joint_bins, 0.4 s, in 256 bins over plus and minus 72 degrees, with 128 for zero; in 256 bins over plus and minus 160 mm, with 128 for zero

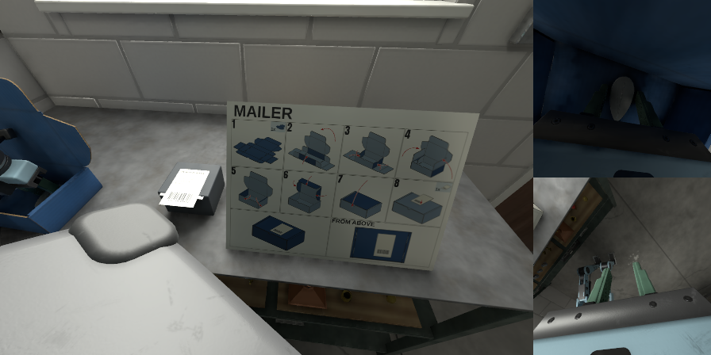R joints 125 71 -63 124 112 -115 59, 365 -337 214, 0 1 -100, 0 -100 -1, 38. L joints 138 139 -96 104 78 -82 -1, 132 726 19, 25 17 -95, 56 -83 0, 49. Torso joints 380. Base. Head 37 44. Camera 189 50 426, 57 43 -70, 61 -80 0

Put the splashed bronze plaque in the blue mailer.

128 128 128 128 128 128 128 89 122 130 146 132 137 115 128 113 127 128 128 128 128 128
